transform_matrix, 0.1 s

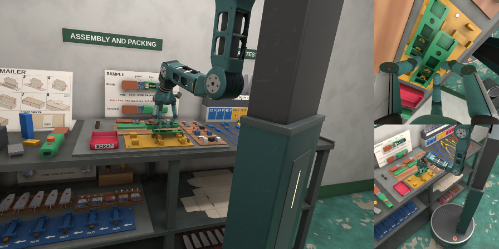R 396 -54 94, 0 0 -100, -92 40 0, 38, tips 0 -43 152, 17 10 152, -17 10 152. Base. Camera -313 537 357, 67 -70 -27, -70 -71 8
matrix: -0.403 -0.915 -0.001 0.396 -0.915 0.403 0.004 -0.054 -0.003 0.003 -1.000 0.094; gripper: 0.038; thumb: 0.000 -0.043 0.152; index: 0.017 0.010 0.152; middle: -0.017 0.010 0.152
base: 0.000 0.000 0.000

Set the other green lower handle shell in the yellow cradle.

matrix: -0.419 -0.908 -0.001 0.355 -0.908 0.419 0.004 -0.064 -0.003 0.003 -1.000 0.086; gripper: 0.023; thumb: 0.000 -0.036 0.151; index: 0.012 0.007 0.149; middle: -0.017 0.009 0.152
